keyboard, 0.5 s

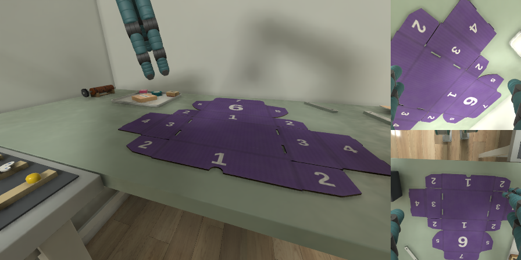R 84 -165 169, 0 100 0, -97 0 23, 126, tips 0 -75 146, 12 74 147, -12 74 147. L -81 -12 305, 14 93 33, -30 -28 91, 126, tips 0 75 145, 12 -74 147, -12 -74 147. Base. Head 13 25. Camera 954, 0 42 91, 100 0 0

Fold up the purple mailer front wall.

L> a16 f10 s43 k10 e10 j11
